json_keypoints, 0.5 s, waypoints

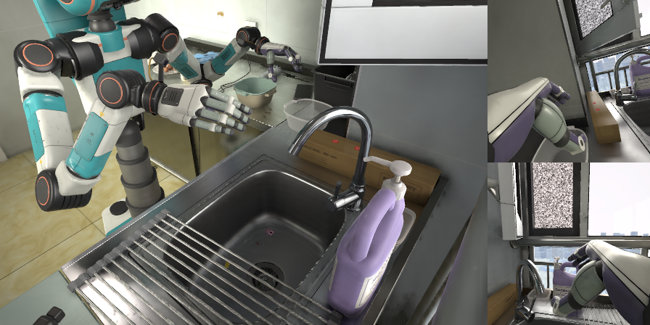R 614 -59 334, 49 65 -59, 85 -19 50, 75, tips 15 3 122, 21 94 122, 4 92 123, -12 93 120, -28 93 103. L 402 434 225, 59 -31 -74, -80 -32 -51, 74, tips 15 -3 122, 21 -92 122, 4 -92 123, -12 -93 120, -28 -93 103. Camera 983 -441 615, -54 60 -60, 76 65 -3
{"right": {"points": [555.1, -137.0, 403.7, 573.1, -50.2, 309.8, 653.9, -68.1, 357.2], "thumb": [15.2, 2.7, 121.9], "index": [21.2, 94.2, 121.7], "middle": [4.0, 91.9, 122.9], "ring": [-12.4, 92.9, 119.7], "little": [-28.1, 93.2, 102.7]}, "left": {"points": [331.0, 470.9, 314.5, 364.6, 418.7, 201.5, 440.0, 448.9, 249.3], "thumb": [15.2, -2.8, 121.8], "index": [21.1, -92.3, 122.2], "middle": [4.1, -91.7, 122.9], "ring": [-12.4, -92.6, 119.6], "little": [-28.2, -93.1, 102.7]}}

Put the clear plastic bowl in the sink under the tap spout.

{"right": {"points": [581.5, -111.2, 387.2, 588.6, -35.6, 285.4, 656.6, -24.7, 332.3], "thumb": [15.2, 9.0, 121.9], "index": [21.1, 87.8, 123.3], "middle": [4.1, 85.0, 122.9], "ring": [-12.4, 85.3, 119.7], "little": [-28.2, 88.2, 104.5]}, "left": {"points": [334.3, 471.9, 258.0, 347.8, 456.6, 133.5, 419.0, 465.9, 164.7], "thumb": [15.3, -10.3, 121.8], "index": [21.1, -82.7, 122.6], "middle": [4.1, -82.1, 122.9], "ring": [-12.3, -84.9, 119.6], "little": [-27.9, -84.0, 105.8]}}
